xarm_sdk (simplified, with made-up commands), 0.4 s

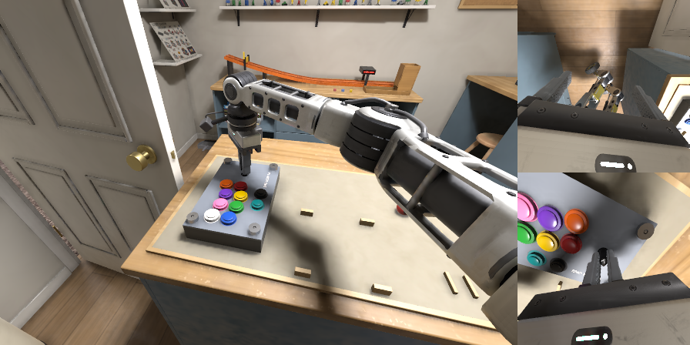R 592 -157 77, 0 0 -100, 100 7 0, 13. L 250 359 195, 0 0 -100, 71 -70 0, 110. Base. Camera 122 -29 417, 76 -27 -59, -34 -94 0
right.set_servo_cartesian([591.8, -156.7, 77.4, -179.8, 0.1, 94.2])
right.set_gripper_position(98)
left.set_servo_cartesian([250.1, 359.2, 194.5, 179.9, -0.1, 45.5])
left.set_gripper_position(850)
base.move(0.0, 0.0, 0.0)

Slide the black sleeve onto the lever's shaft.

right.set_servo_cartesian([591.7, -156.7, 76.4, -179.9, 0.1, 93.7])
right.set_gripper_position(175)
left.set_servo_cartesian([250.3, 359.3, 194.4, 179.9, -0.1, 45.5])
